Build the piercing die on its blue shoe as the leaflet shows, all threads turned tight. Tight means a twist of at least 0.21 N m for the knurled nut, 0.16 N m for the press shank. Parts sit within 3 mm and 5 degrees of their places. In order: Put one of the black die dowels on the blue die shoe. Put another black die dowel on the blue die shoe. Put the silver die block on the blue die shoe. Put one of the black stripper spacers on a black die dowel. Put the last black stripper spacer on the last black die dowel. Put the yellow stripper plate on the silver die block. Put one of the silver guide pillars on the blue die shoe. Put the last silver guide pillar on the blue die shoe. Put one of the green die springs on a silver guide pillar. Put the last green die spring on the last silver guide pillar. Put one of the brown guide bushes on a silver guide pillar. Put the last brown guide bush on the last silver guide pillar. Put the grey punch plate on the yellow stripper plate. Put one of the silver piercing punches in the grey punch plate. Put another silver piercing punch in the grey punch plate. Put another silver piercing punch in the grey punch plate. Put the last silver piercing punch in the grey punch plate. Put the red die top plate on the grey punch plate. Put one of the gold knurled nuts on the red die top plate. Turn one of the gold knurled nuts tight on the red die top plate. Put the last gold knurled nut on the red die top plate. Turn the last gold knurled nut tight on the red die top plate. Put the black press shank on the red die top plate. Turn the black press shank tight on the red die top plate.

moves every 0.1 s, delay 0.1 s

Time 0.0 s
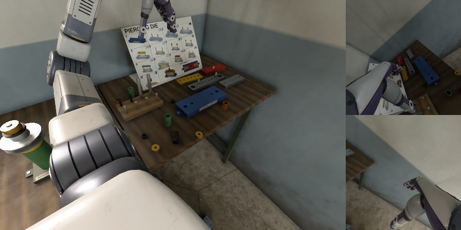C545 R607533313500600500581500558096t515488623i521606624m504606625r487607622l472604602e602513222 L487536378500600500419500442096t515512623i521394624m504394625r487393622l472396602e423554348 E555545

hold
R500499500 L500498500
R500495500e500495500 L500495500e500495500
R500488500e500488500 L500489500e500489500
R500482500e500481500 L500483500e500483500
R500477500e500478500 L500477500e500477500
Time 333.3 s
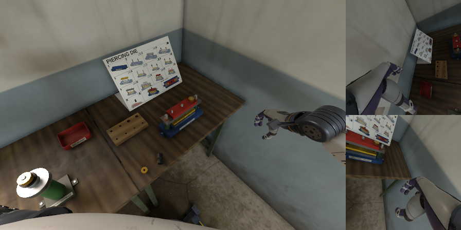C551 R586622331499600503495497600044t515517624i524576625m506576625r490540566l478539559e631590236 L384535325500600500485500401096t515512623i521394624m504394625r487393622l472396602e361553259 E509551

hold
R491502499500495500500
R481505497500489500500
R471507494500483500500
R467508493500481500500
R464509492500479500500
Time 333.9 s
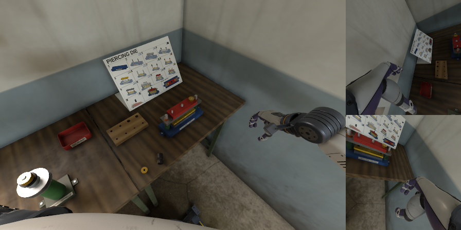C551 R580624330499600503483497599044t515517624i524576625m506576625r490540566l478539559e630591237 L384535325500600500485500401096t515512623i521394624m504394625r487393622l472396602e361553259 E509551

R464509493500479500500
R464509493500479500500
R464509493500478500500
R464509492500478500500
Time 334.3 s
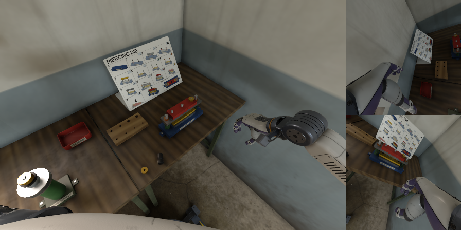C551 R566627327499600502457497590044t515517624i524576625m506576625r490540566l478539559e628595241 L384535325500600500485500401096t515512623i521394624m504394625r487393622l472396602e361553259 E509551

R463510492500478500500
R463509493500479500500
R464509493500479500500
R464509493500479500500
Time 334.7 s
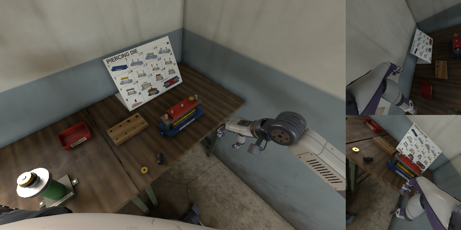C551 R552631324499600502433498574044t515517624i524576625m506576625r490540566l478539559e624599246 L384535325500600500485500401096t515512623i521394624m504394625r487393622l472396602e361553259 E509551

R464510492500479500500
R464509493500479500500
R465509492500479500500
R464509493500479500500
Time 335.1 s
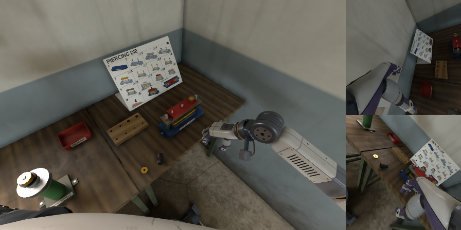C551 R538635321498600501415498552044t515517624i524576625m506576625r490540566l478539559e618603254 L384535325500600500485500401096t515512623i521394624m504394625r487393622l472396602e361553259 E509551

R464509493500479500500
R463509493500479500500
R464509492500479499500
R464509492500479500500
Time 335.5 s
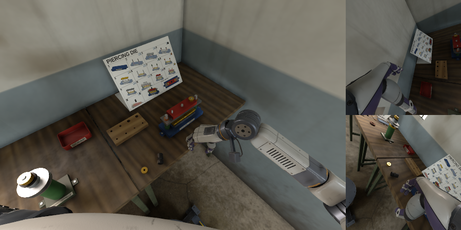C551 R524638318498600501403498526044t515517624i524576625m506576625r490540566l478539559e610607263 L384535325500600500485500401096t515512623i521394624m504394625r487393622l472396602e361553259 E509551

R464509493500479500500
R463509493500478500500
R464509493500478499500
R463508492500479500500
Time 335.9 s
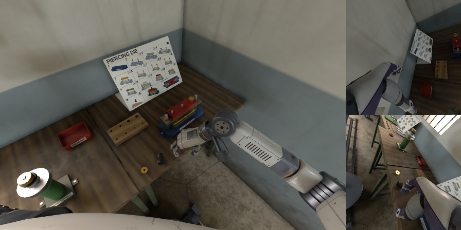C551 R510642315499600501400499498044t515517624i524576625m506576625r490540566l478539559e599609272 L384535325500600500485500401096t515512623i521394624m504394625r487393622l472396602e361553259 E509551

R464509492500479500500
R464509492500479500500
R464509493500479500500
R464509493500479500500
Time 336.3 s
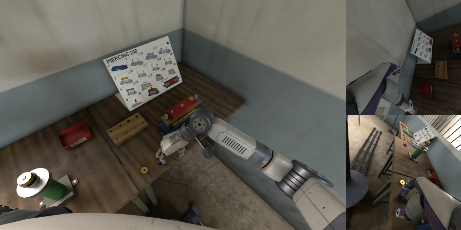C551 R496645312499600500405499470044t515517624i524576625m506576625r490540566l478539559e586610280 L384535325500600500485500401096t515512623i521394624m504394625r487393622l472396602e361553259 E509551

R463509493500479500500
R464509492500479500500
R463508492500479500500
R465508492500479499500
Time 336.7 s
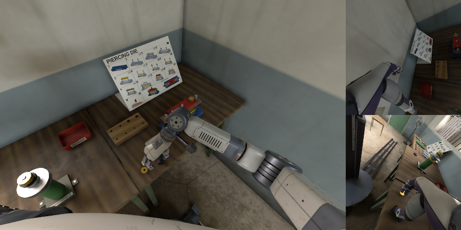C551 R482649309499600500417499444044t515517624i524576625m506576625r490540566l478539559e571609287 L384535325500600500485500401096t515512623i521394624m504394625r487393622l472396602e361553259 E509551

R466509493500480500500e458489514
R474516494500485500500e469487512
R484520497500491500500e482489509
R494515499500496500500e492494504
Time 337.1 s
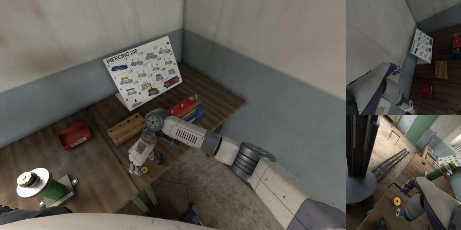C551 R469653306500600500434500425044t515517624i524576625m506576625r490540566l478539559e555606292 L384535325500600500485500401096t515512623i521394624m504394625r487393622l472396602e361553259 E509551

hold
hold
L500500500
hold
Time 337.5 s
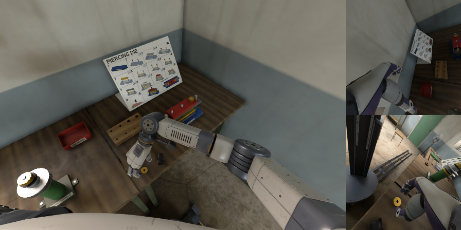C551 R468657306500600500437500422044t515517624i524576625m506576625r490540566l478539559e553604293 L384535325500600500485500401096t515512623i521394624m504394625r487393622l472396602e361553259 E509551

R500504500
R500511500e501496503
R501516500e501496504
R501517501e500498502
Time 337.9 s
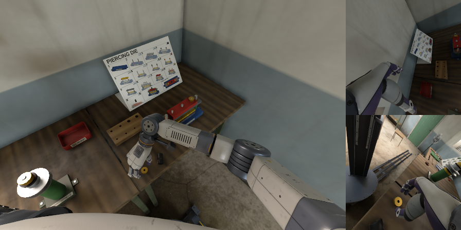C551 R468659306500600500437500422044t515517624i524576625m506576625r490540566l478539559e553604293 L384535325500600500485500401096t515512623i521394624m504394625r487393622l472396602e361553259 E509551

R500513500
hold
hold
hold
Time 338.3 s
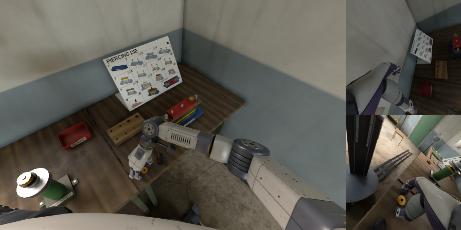C551 R468663306500600500437500422044t515517624i524576625m506576625r490540566l478539559e553604294 L384534325500600500485500401096t515512623i521394624m504394625r487393622l472396602e361553259 E509551

hold
Rt500506500i500496500m500496500
hold
Rt500505500i500496500m500496500
Rt500504500i500496500m500496500
Rt500504500i500496500m500496500
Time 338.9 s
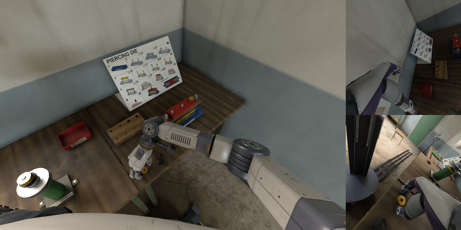C551 R468663306500600500437500422035t515522624i524572625m506572625r490540566l478539559e553604294 L384535325500600500485500401096t515512623i521394624m504394625r487393622l472396602e361553259 E509551

Rt500504500i500496500m500496500
Rt500504500i500496500m500496500
Rt500505500i500496500m500496500
Rt500505500i500496500m500496500
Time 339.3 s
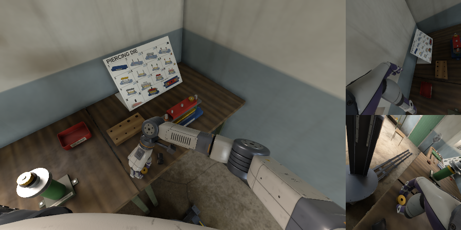C551 R468663306500600500437500422026t515526625i524567625m506567625r490540566l478539559e552604294 L384535325500600500485500401096t515512623i521394624m504394625r487393622l472396602e361553259 E509551

Rt500500499i500496500m500496500
Rt500504499i500499500m500499500r500500499
Rt500509498i499498499m500498499r500500498l500500498
Rt501514496i499497498m500497498r500500497l501500497
Rt501512497i499496499m500496498r500500497
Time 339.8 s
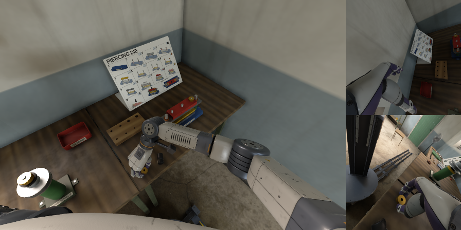C551 R468663306500600500437500422022t515528624i524565625m506565625r490540565l478539559e553604294 L384535325500600500485500401096t515512623i521394624m504394625r487393622l472396602e361553259 E509551

R500498500t501511497i499494499m500494498r500500497l501501497
R500486501501501500500r500500497e506488509
R502472504501502500500r500500497l500500498e510480514
R506461512500507500500r500500497l500500498e517476516
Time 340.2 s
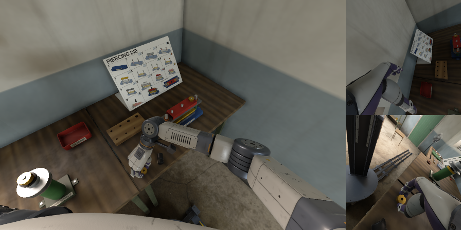C551 R468662306500600500437500422020t515530624i523565625m507565625r490540562l479540555e553603295 L384535325500600500485500401096t515512623i521394624m504394625r487393622l472396602e361553259 E509551

R511460520499512500500e522476515
R515466528499517500500m499494498r500501497l500501498e525476513
R517476532500519500500e524481509
R518483534500520500500
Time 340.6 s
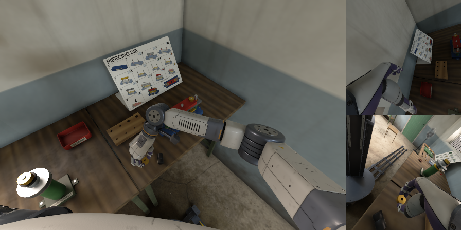C551 R471647313500600500427500432020t515530624i523565626m506565625r490540558l479540553e561593301 L384535325500600500485500401096t515512623i521394624m504394625r487393622l472396602e361553259 E509551

R518484534500520500500r499501499l500501499
R518484534500520500500
R518484534500520500500
R518485534500520500500r500501499
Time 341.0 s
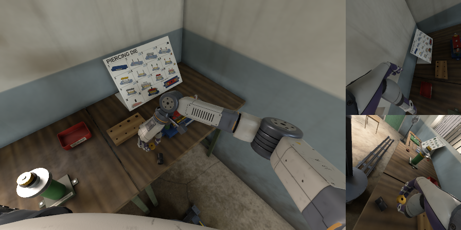C551 R478641326500600500411500454020t515530624i523565626m506565625r490542557l478542551e569589302 L384535325500600500485500401096t515512623i521394624m504394625r487393622l472396602e361553259 E509551

R518484534500520500500
R518484534500520500500e515487502
R517484534500520500500
R518484534501520500500
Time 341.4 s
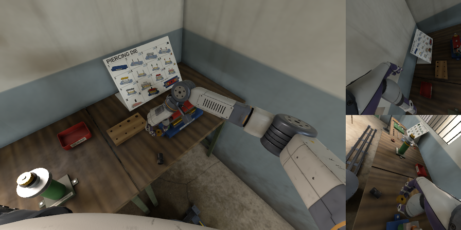C551 R485635339500600499402500479020t515530624i523565626m506565625r490542556l478542551e575586302 L384535325500600500485500401096t515512623i521394624m504394625r487393622l472396602e361553259 E509551

R518485533501520500500
R518484534501520500500
R518484533500520500500
R517485532500520500500
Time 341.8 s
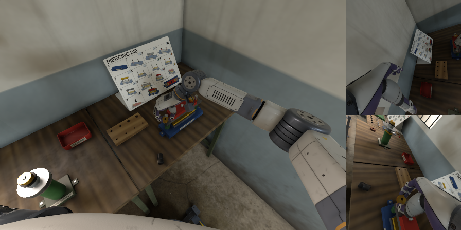C551 R492629352500600500400500506020t515530624i523565626m506565625r490542556l478542551e579581303 L384535325500600500485500401096t515512623i521394624m504394625r487393622l472396602e361553259 E509551

R516487531500518500500
R512497524500514500500e502493502
R508508515500509500500e500500500
R503511506e500502499
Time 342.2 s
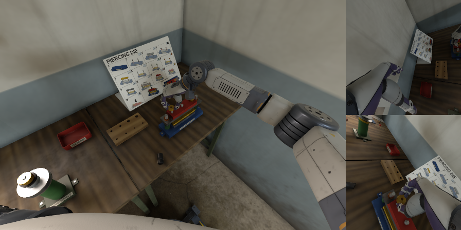C551 R498624364500600500404500529020t515530624i523565626m506565625r490542556l478542551e581578303 L384535325500600500485500401096t515512623i521394624m504394625r487393622l472396602e361553259 E509551

R501505502
hold
Rt500510498r500501500
hold
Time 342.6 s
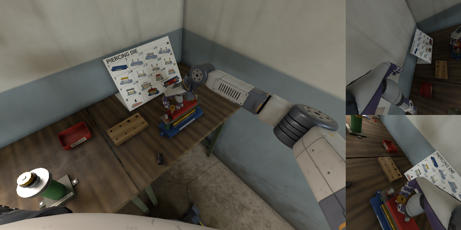C551 R499627365500600500406500533020t515530624i523565626m506565625r490542556l478542551e581578303 L384535325500600500485500401096t515512623i521394624m504394625r487393622l472396602e361553259 E509551

hold
hold
R499501499
R498501499500500501500
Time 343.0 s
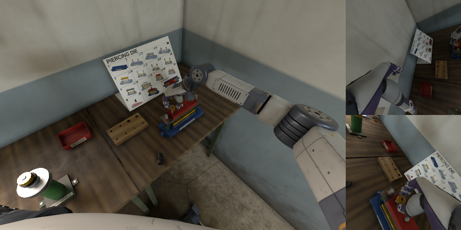C551 R499627365500600500405500533021t515529625i523565625m506565625r490543556l478542551e581578303 L384535325500600500485500401096t515512623i521394624m504394625r487393622l472396602e361553259 E509551

R498503499
R499505500
R500507500
R500507500
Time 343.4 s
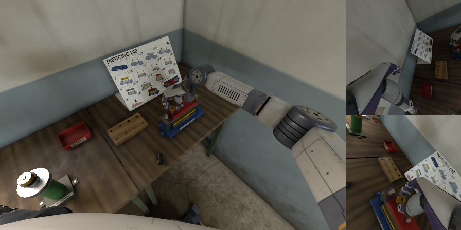C551 R498628365499600500405499533021t515529625i523565625m506565625r490543556l478542551e581579303 L384535325500600500485500401096t515512623i521394624m504394625r487393622l472396602e361553259 E509551

R500506500
R500506500
R500505500
R500505500
